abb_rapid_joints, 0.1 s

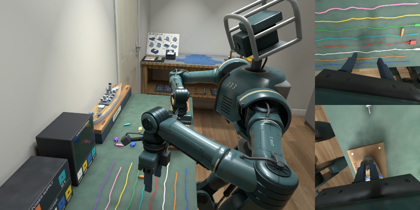R joints 77 23 -87 122 79 -94 9, 310 -35 60, -1 0 -100, 100 0 -1, 12. L joints 88 80 -79 114 -87 98 17, 380 381 152, 1 0 -100, -29 -96 0, 59. Torso joints 388. Base. Camera 322 923 655, 9 -90 -42, -99 -11 3
T_ROB_R: MoveAbsJ [77.3,23.4,-87.3,122.4,79.3,-94.3,8.6], vmax, fine, tool0;
T_ROB_R: g_MoveTo 11.9;
T_ROB_L: MoveAbsJ [87.9,80.4,-78.7,114.3,-86.8,98.0,17.2], vmax, fine, tool0;
T_ROB_L: g_MoveTo 59.5;
Set_torso [387.8];
Set_base [0.0,0.0,0.0];

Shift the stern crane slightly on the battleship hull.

T_ROB_R: MoveAbsJ [76.9,23.4,-87.7,122.2,78.7,-93.9,8.4], vmax, fine, tool0;
T_ROB_R: g_MoveTo 8.2;
Set_base [0.0,-0.2,0.0];
